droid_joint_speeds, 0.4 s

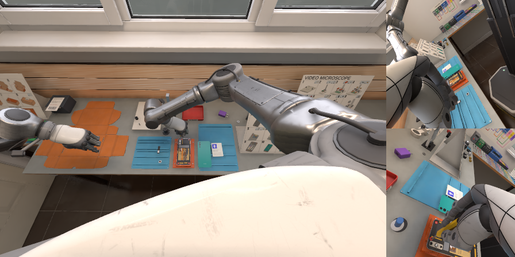R joints 65 18 -95 86 82 -100 -156, 505 -71 118, -1 1 -100, -48 -88 -1, 4, tips 17 38 134, 26 58 135, 8 59 135, -11 38 70. L joints 53 79 -88 96 -38 57 67, 452 300 273, -6 -16 -98, 31 94 -17, 0, tips 23 -48 87, 19 -52 135, 6 -47 80, -11 -44 71. Torso joints 911. Base. Head -18 60. Camera 120 -18 829, 47 -16 -87, -31 -95 0

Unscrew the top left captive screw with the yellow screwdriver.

[-0.18, 0.12, 0.47, -0.23, 0.43, 0.12, 1.01, 1.00, 0.000, 0.000, 0.000, 0.000, 0.000, 0.000, 0.000, 0.000, 0.000, 0.000, 0.000, 0.000, 0.00, 0.00, 0.00, 0.00, 0.00, 0.00, 0.00, 1.00, 0.000, 0.000, 0.000, 0.000, 0.000, 0.000, 0.000, 0.000, 0.000, 0.000, 0.000, 0.000, 0.000, 0.000, 0.000, 0.000, 0.00, 0.00]
